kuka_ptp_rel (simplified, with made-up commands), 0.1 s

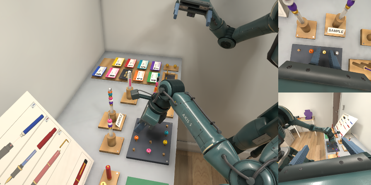R joints 40 31 -8 109 -70 88 -45, 420 -114 332, -3 96 -27, 99 7 15, 110. L joints 39 34 -48 102 32 -83 -136, 535 179 31, 46 -2 -89, -4 -100 0, 28. Torso joints 412. Camera 400 700 593, 20 -77 -61, -96 -26 1

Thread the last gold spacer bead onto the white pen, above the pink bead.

L: PTP_REL {A1 -0.30, A2 -0.07, A3 -0.21, A4 -0.32, A5 -0.31, A6 0.54, A7 0.06}
